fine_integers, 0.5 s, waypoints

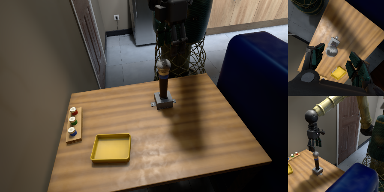R 777 -328 280, -1 0 -100, 97 25 -1, 74. Camera 1285 -481 546, -73 7 -68, 16 99 -7
77726,-32819,27984,-19191,-24781,46,7390

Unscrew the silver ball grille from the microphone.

76652,-33930,22706,-23054,-21181,154,6793
